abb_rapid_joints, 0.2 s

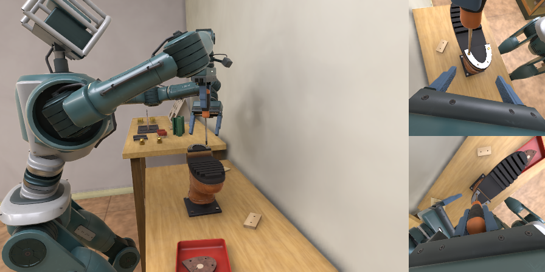R joints 116 27 -91 88 -66 101 -74, 455 -97 367, -1 0 -100, -68 -73 0, 27. L joints 87 14 -77 67 -63 92 106, 473 -30 255, -37 -44 -82, -76 64 1, 90. Torso joints 329. Base. Camera 101 -932 469, 37 90 -23, 92 -39 -3
T_ROB_R: MoveAbsJ [116.0,26.7,-91.3,87.6,-66.3,101.2,-74.3], vmax, fine, tool0;
T_ROB_R: g_MoveTo 27.2;
T_ROB_L: MoveAbsJ [87.3,13.7,-77.1,67.3,-63.1,91.6,106.3], vmax, fine, tool0;
T_ROB_L: g_MoveTo 90.4;
Set_torso [329.1];
Set_base [0.0,0.0,0.0];

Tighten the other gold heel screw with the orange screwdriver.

T_ROB_R: MoveAbsJ [114.1,26.5,-88.5,87.5,-68.0,103.1,-101.6], vmax, fine, tool0;
T_ROB_R: g_MoveTo 0.0;
T_ROB_L: MoveAbsJ [87.4,13.7,-77.1,67.3,-63.0,91.6,106.3], vmax, fine, tool0;
Set_base [0.0,-0.1,0.0];
